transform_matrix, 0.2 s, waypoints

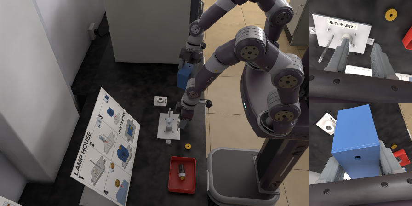R 414 -89 210, 16 32 -93, -89 46 1, 58. L 427 134 122, 19 -3 -98, 0 100 -3, 42. Base. Camera 438 856 1047, 10 -66 -74, -99 -10 -4
right matrix: -0.432 -0.888 0.160 0.414 -0.828 0.461 0.320 -0.089 -0.358 0.006 -0.934 0.210; gripper: 0.058
left matrix: -0.982 0.005 0.188 0.427 -0.001 1.000 -0.028 0.134 -0.188 -0.028 -0.982 0.122; gripper: 0.042
base: 0.000 0.000 0.000

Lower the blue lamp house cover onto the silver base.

right matrix: -0.286 -0.951 0.115 0.437 -0.883 0.308 0.355 -0.038 -0.373 0.000 -0.928 0.212; gripper: 0.048
left matrix: -0.962 -0.248 0.111 0.397 -0.250 0.968 -0.006 0.167 -0.106 -0.034 -0.994 0.108; gripper: 0.051
